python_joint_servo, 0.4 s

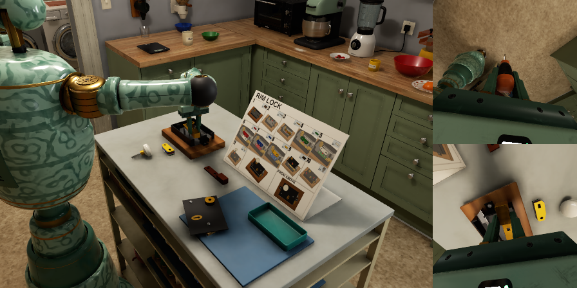R joints 99 64 -108 104 -118 90 -37, 446 -355 98, 0 0 -100, -77 64 0, 23. L joints -23 104 35 92 143 -117 144, 403 515 274, 0 0 -100, 100 8 0, 28. Torso joints 387. Base. Camera -669 -955 797, 78 35 -52, 41 -91 0
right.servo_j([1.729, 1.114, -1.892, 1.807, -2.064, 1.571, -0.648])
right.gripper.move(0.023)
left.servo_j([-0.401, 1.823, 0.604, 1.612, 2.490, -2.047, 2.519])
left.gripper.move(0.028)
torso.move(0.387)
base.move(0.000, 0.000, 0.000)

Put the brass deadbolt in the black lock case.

right.servo_j([1.710, 1.085, -1.898, 1.767, -2.049, 1.529, -0.811])
right.gripper.move(0.000)
left.servo_j([-0.401, 1.823, 0.604, 1.611, 2.491, -2.047, 2.518])
left.gripper.move(0.000)
